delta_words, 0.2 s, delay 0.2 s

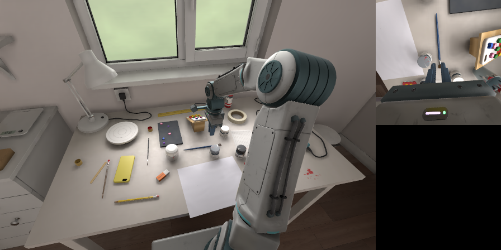R 111 556 563, 1 100 0, -20 0 98, 12. Base. Head -11 42. Camera 1422, 0 67 74, 100 0 0

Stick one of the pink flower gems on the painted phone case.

R left 86 up 9 away 38 tipleft 1 open 4 B500500500
